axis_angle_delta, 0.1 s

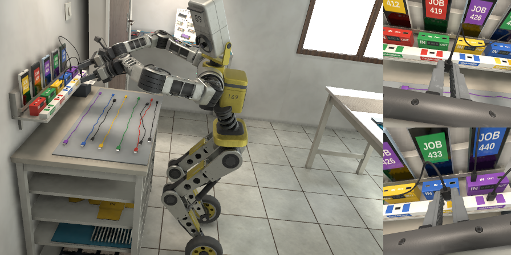R 681 -49 249, 87 7 -48, 12 -99 6, 15. L 596 156 258, 88 1 -48, -2 -100 -6, 11. Base. Camera 124 1548 792, -1 -89 -45, -99 -5 13

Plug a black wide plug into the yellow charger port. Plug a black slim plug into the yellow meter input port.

right position: 1.4 0.4 0.0; rotation: 0.63 -0.54 -0.56 5.4; gripper: 0.0
left position: -0.1 -0.2 1.0; rotation: -0.61 -0.59 0.53 5.2; gripper: 0.0
base: 0.0 0.0 0.0
